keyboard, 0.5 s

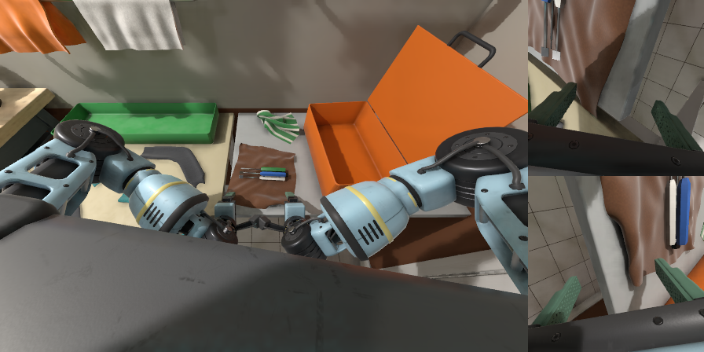R 79 531 210, 0 75 66, -2 -66 75, 99. L -101 533 209, -1 76 65, 1 65 -76, 100. Base. Head 9 57. Camera 1308, 0 84 54, 100 0 0

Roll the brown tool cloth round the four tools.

R> d1 f8 s5 L> f9 w4 i1
